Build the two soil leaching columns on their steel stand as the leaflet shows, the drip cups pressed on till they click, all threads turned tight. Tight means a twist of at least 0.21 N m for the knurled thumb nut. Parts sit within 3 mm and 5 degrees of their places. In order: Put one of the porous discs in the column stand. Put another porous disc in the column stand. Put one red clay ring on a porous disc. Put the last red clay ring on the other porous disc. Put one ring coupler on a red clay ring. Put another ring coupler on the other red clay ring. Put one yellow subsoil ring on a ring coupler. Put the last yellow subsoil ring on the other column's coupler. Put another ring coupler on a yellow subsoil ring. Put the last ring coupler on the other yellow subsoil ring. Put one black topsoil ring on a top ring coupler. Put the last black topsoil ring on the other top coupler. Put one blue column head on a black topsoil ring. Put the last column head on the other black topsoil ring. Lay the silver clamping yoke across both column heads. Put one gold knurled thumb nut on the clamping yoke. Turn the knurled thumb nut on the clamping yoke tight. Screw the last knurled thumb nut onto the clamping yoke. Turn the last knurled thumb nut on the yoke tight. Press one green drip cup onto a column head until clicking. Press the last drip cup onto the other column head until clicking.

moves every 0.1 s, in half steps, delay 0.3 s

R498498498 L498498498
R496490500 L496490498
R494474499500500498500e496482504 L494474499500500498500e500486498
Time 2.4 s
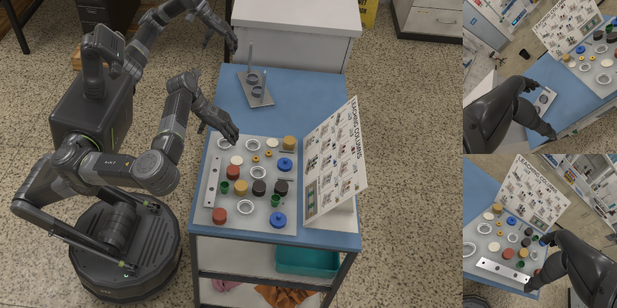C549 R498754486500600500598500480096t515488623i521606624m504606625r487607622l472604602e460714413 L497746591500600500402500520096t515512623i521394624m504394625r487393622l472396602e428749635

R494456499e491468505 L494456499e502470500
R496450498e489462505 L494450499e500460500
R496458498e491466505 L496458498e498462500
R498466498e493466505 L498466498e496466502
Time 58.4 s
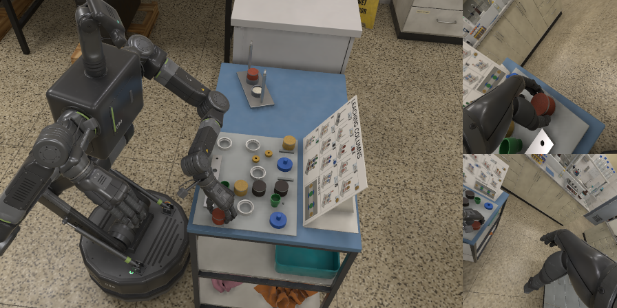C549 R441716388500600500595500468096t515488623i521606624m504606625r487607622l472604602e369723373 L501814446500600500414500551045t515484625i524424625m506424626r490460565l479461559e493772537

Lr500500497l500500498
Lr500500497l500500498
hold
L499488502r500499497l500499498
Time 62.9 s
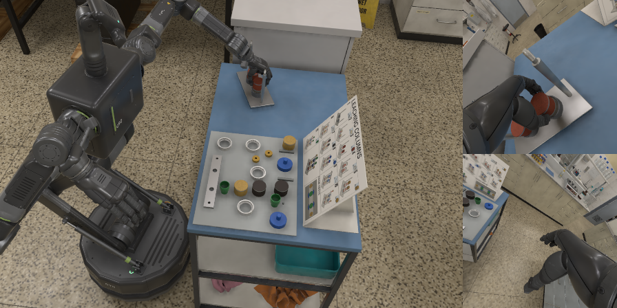C549 R441716389500600500595500468096t515488623i521606624m504606625r487607622l472604602e369723373 L541804612500600500401500488043t515483624i524424625m507425625r490457556l478459551e451722636

hold
Lt502485498
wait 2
L501500498498500499500
L501504498
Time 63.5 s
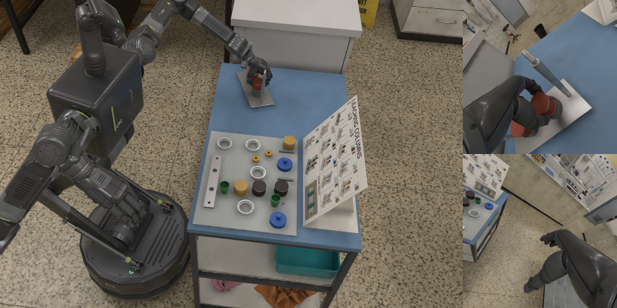C549 R441716389500600500595500468096t515488623i521606624m504606625r487607622l472604602e369723373 L541804612500600501401500488043t515483624i524424625m507425625r490457556l478459551e451722636

L501508498
L501510498
L501510498
L501510498
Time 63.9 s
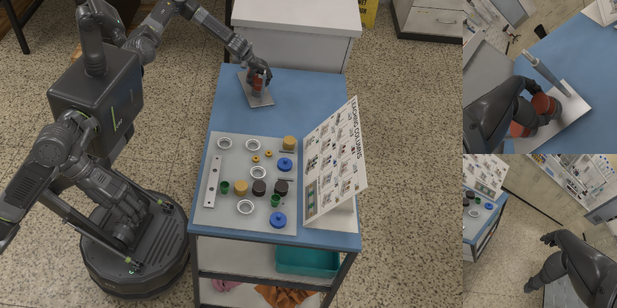C549 R441716389500600500595500468096t515488623i521606624m504606625r487607622l472604602e369723373 L541804611500600500401500488043t516483625i524424625m507425625r490457556l478459551e451722636

L501508498498500499500
L501504498
L500502500
hold
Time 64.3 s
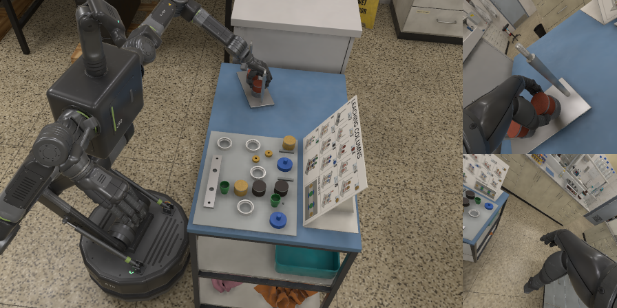C549 R441716389500600500595500468096t515488623i521606624m504606625r487607622l472604602e369723373 L541807611500600500401500488043t516483625i524424625m507425625r490457556l478459551e452723636

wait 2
Lt500486498i500507499m499506499
Lt500493499i500504499m500503499
Lt500501500i499500500m501500500
L503502499i500499500m500499500
Lt500502500i500498500m500498500
Lt500502500i500498500m500498500
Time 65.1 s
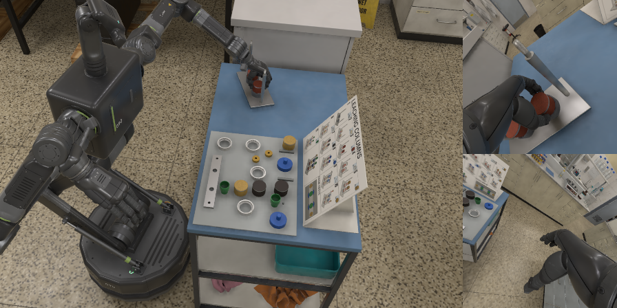C549 R441716389500600500595500468096t515488623i521606624m504606625r487607622l472604602e369723373 L541808611500600499401500488044t516483625i524424625m506424625r490457556l478459551e452723636

Lt500503500i500497500m500497500
hold
Lt500501500i500499500m500499500r500502503l500501502
L501486498t500503500i500497500m500497500r500503504l501503503
L501470498t499500500i499500500m500499500r500502506l501502505
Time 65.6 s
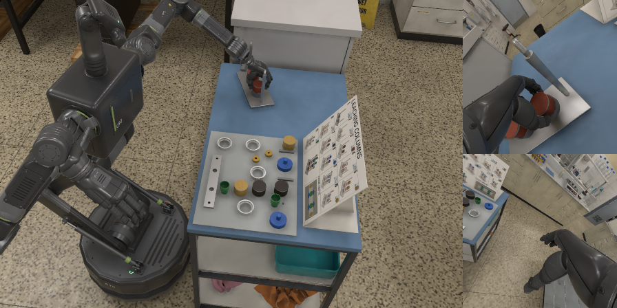C549 R441716389500600500595500468096t515488623i521606624m504606625r487607622l472604602e369723373 L541808611500600499401500488051t515487625i524420625m507421625r490457556l478459551e452724636

L502446496t500505500i500495500m500494500
L502426490t500507500i500493500m500492500l500500503
L504412471502502501500r500500502
L504406447504504502500r500500502l500500502
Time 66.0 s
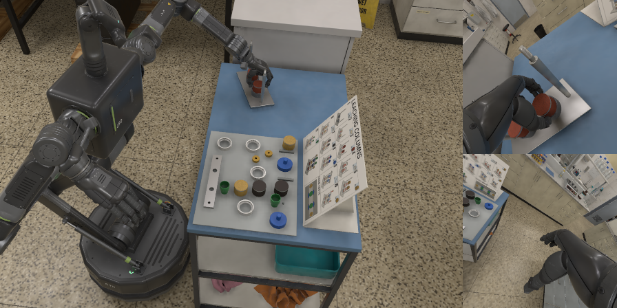C549 R441716389500600500595500468096t515488623i521606624m504606625r487607622l472604602e369723373 L541804611500600499401500488055t515488625i523419625m507419625r490460561l479461556e451722636

L505410424504504502500r500500502
L505420408505504502500r500500502l501500502
L505442395506506501500r500500502
L503464388506506501500
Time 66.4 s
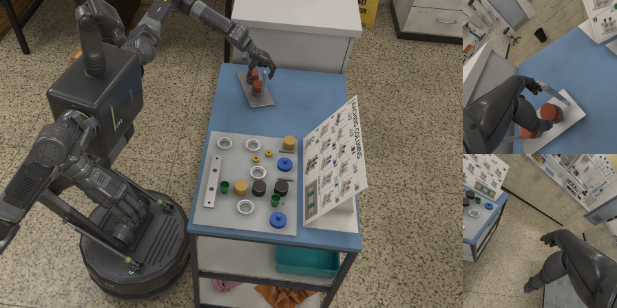C549 R441716389500600500595500468096t515488623i521606624m504606625r487607622l472604602e369723373 L542787604500600500401500490069t515495625i524412625m507411625r490460564l478461558e449719636

L499488382506506501500
L496508380506506501500e579574458
L491528380506506501500
L487540385506506501500
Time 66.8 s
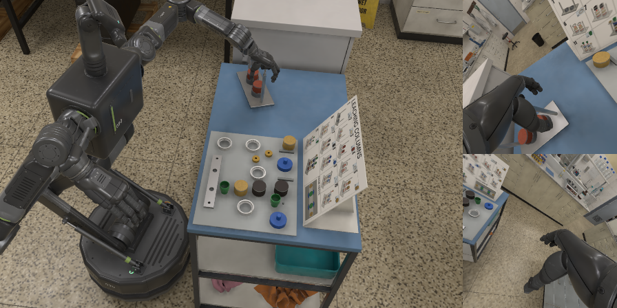C549 R441716389500600500595500468096t515488623i521606624m504606625r487607622l472604602e369723373 L542777583500600504400500493069t515496625i524412625m507411625r490460566l479461560e457728634

L483552390506506501500
L479556393506506501500
L477558398504506502500
L476560400504506502500
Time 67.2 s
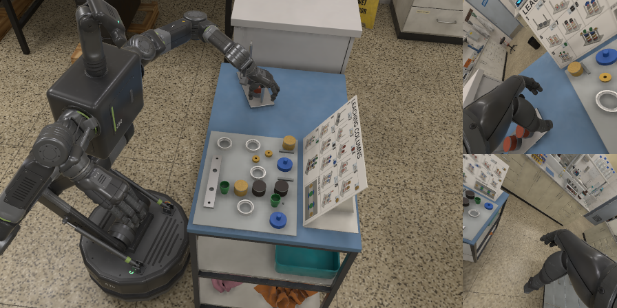C549 R441716388500600500595500468096t515488623i521606624m504606625r487607622l472604602e369723373 L540783560500600509400500497069t515496625i524412625m507411625r490460566l479461560e473742624

L479560412
L483556429
L488550453
L493542475e504518480
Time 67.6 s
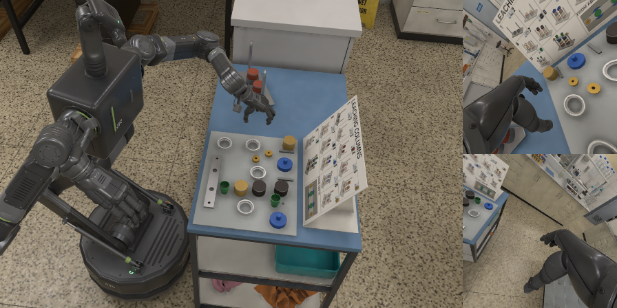C549 R441716388500600500595500468096t515488623i521606624m504606625r487607622l472604602e369723373 L535794540500599512400500501069t515496625i524412625m507411625r490460566l479461560e483756610

L498526490
hold
L500502500
hold
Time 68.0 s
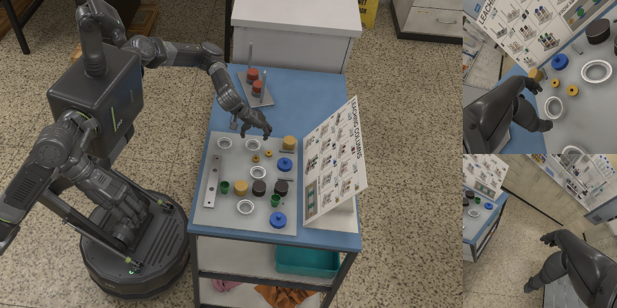C549 R441716388500600500595500468096t515488623i521606624m504606625r487607622l472604602e369723373 L533804531500599512400500501069t515496625i524412625m507411625r490460566l479461560e487764602

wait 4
L500500504
hold
hold
hold
L500514500
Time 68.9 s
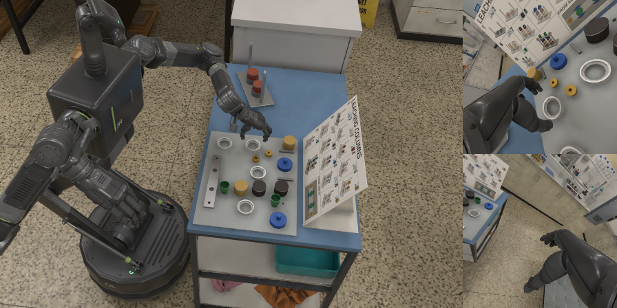C549 R441716388500600500595500468096t515488623i521606624m504606625r487607622l472604602e369723373 L533805531500599512400500501069t515496625i524412625m507411625r490460566l479461560e487764601

L499530502
L499544502
L501548503t500498500i500503500m500503500
L502540501i500501500m500501500
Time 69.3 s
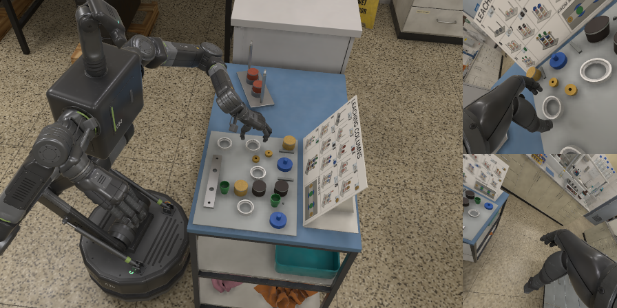C549 R441716388500600500595500468096t515488623i521606624m504606625r487607622l472604602e369723373 L533807531500599512400500501069t515496625i524412625m507411625r490460566l479461560e486764602

L500528500t500493500i500503500m500504500r500500498l500500498
L500514500t500501500i500501500m499500500r500501500l500499500
Lt500496500i500503500m500503500r500500499l500500499
Lt500501500i501500500m500501500r500500501l500500501
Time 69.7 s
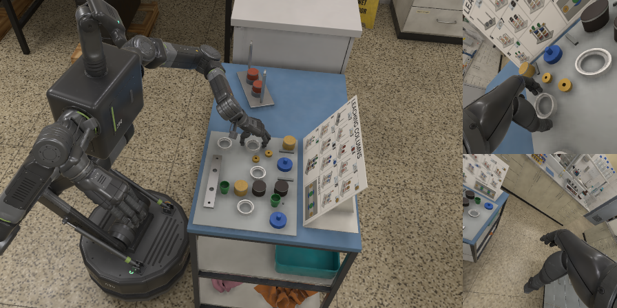C549 R441716388500600500595500468096t515488623i521606624m504606625r487607622l472604602e369723373 L533815531500599512400500501066t515494625i524413625m507413625r490460566l479461560e484767601

Lt500499500i500503500m500503500
Lt500496500i500505500m500505500
Lt500493500m500505500
Lt500496500i500505500m500505500
Lt500501500i500501500m500501500
